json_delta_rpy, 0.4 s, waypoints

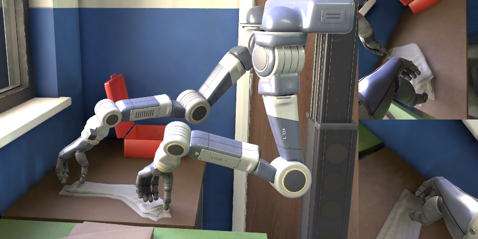R 660 26 839, 0 0 -100, 100 0 0, 40, tips 15 19 124, 21 74 125, 4 75 125, -13 75 121, -27 77 109. L 378 167 837, 0 -1 -100, -57 82 0, 49, tips 15 -15 125, 21 -79 125, 4 -78 125, -13 -79 122, -28 -81 109. Base. Camera 271 1365 1362, 4 -97 -24, -100 -5 0

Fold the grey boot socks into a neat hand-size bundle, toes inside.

{"right": {"position": {"x": -0.2, "y": -0.2, "z": 3.7}, "rotation": {"roll": 0.0, "pitch": 0.1, "yaw": 0.0}, "thumb": {"thumb_x": 0.0, "thumb_y": 0.2, "thumb_z": 0.0}, "index": {"index_x": -0.1, "index_y": 0.0, "index_z": -0.1}, "middle": {"middle_x": 0.0, "middle_y": 0.2, "middle_z": 0.1}, "ring": {"ring_x": 0.1, "ring_y": 0.2, "ring_z": -0.2}, "little": {"little_x": 0.1, "little_y": 0.0, "little_z": 0.0}}, "left": {"position": {"x": 0.1, "y": 0.0, "z": 4.3}, "grip": 0.50, "thumb": {"thumb_x": 0.0, "thumb_y": -0.1, "thumb_z": 0.0}, "index": {"index_x": 0.6, "index_y": -0.2, "index_z": 0.2}, "middle": {"middle_x": -0.1, "middle_y": 0.3, "middle_z": 0.0}, "ring": {"ring_x": 0.0, "ring_y": -0.1, "ring_z": 0.0}, "little": {"little_x": 0.1, "little_y": -0.1, "little_z": 0.0}}, "base": {"forward": 0.1, "left": 0.0, "turn_left": 0.0}}
